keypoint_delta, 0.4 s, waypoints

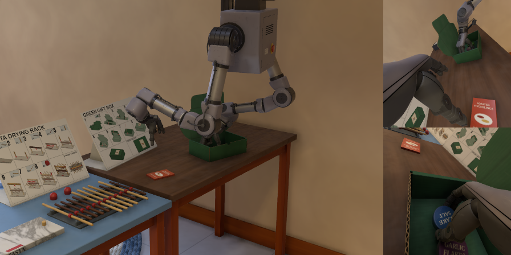R 94 887 2568, 1 98 -18, -100 0 -5, 51, tips 15 11 125, 23 77 126, 5 78 126, -12 43 56, -28 40 51. L -162 725 2311, 14 98 17, -33 21 -92, 96, tips 20 13 123, 26 -106 124, 5 -106 126, -16 -107 122, -39 -101 104. Base. Camera 1707, 0 28 96, 100 0 0

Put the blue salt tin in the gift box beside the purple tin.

R500500500504500500495500500t500499500i500501500m500501500r500500500l500500500 L503507499504498496490502501t495497501i500503501m500503500r500503500l500501500 B500500500
